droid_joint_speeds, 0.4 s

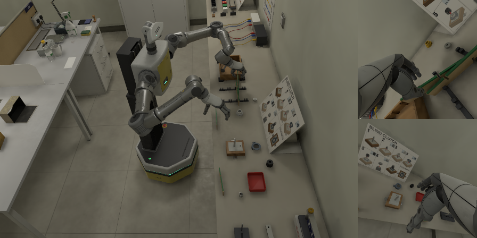R joints 58 89 -25 104 -95 85 -149, 560 -381 341, 0 0 -100, 100 0 0, 104, tips 9 -10 133, 25 112 135, 7 113 135, -11 113 131. L joints 65 62 -58 119 -136 98 -110, 582 248 109, 1 27 -96, -98 -18 -6, 32, tips 15 -27 135, 25 -75 135, 7 -75 135, -11 -43 72. Torso joints 653. Base. Camera 809 -1428 1445, -28 63 -72, 95 30 -11

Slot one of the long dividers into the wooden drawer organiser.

[0.00, 0.00, 0.00, 0.00, 0.00, 0.00, 0.00, 0.00, 0.000, 0.000, 0.000, 0.000, 0.000, 0.000, 0.000, 0.000, 0.000, 0.000, 0.000, 0.000, -0.04, 0.01, -0.03, 0.00, -0.05, -0.04, 0.01, 0.78, 0.002, -0.020, -0.005, 0.000, 0.007, -0.002, 0.000, 0.007, -0.004, 0.000, 0.001, -0.003, 0.000, 0.000, 0.000, 0.000]
